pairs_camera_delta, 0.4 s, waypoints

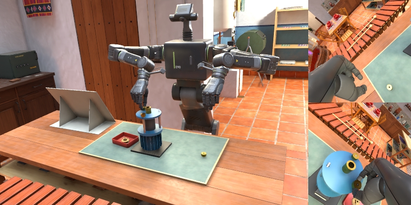R -57 21 1303, 7 94 34, -41 34 -85, 9, tips 15 30 124, 16 64 125, 6 43 65, -10 41 57, -22 41 52. L 246 26 1132, 7 94 33, 61 -30 73, 5, tips 15 -32 124, 16 -61 125, 6 -44 74, -10 -40 66, -21 -39 59. Base. Camera 1519, -7 -94 -33

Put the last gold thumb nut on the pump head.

R: position x=+1 y=+0 z=+0 rotation rx=+2.9 ry=+36.3 rz=+12.7 grip=-9 thumb thumb_x=+2 thumb_y=+12 thumb_z=-3 index index_x=+2 index_y=-9 index_z=-3 middle middle_x=+0 middle_y=+1 middle_z=-2 ring ring_x=+0 ring_y=+2 ring_z=-1 little little_x=+0 little_y=+1 little_z=-2 | L: position x=+0 y=+1 z=+0 grip=+15 thumb thumb_x=-1 thumb_y=+9 thumb_z=+0 index index_x=+0 index_y=-11 index_z=+0 middle middle_x=+0 middle_y=+0 middle_z=+0 ring ring_x=+0 ring_y=+0 ring_z=+0 little little_x=+1 little_y=+0 little_z=+0
